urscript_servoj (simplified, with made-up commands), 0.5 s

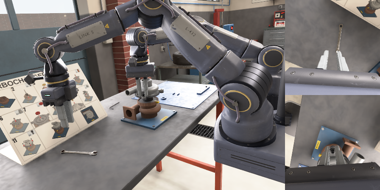R joints -22 69 53 64 121 -89 -45, 450 166 138, 0 0 -100, 89 46 0, 14. L joints -6 45 -63 65 26 75 -21, 509 481 138, 0 -1 -100, 43 -90 1, 22. Torso joints 516. Base. Camera -55 775 394, 61 -73 -32, -78 -61 -10
right: servoj([-0.3785, 1.2031, 0.9305, 1.1096, 2.1102, -1.5556, -0.7804])
right: rq_move(223)
left: servoj([-0.0967, 0.7883, -1.0945, 1.1427, 0.4506, 1.3089, -0.3667])
left: rq_move(204)
set_torso([0.516])
set_base([0.000, 0.000, 0.0000])

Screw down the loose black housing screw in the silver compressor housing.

right: servoj([-0.3182, 1.2471, 1.0652, 1.1485, 2.0013, -1.6152, -1.8851])
set_base([0.000, 0.000, 0.0001])
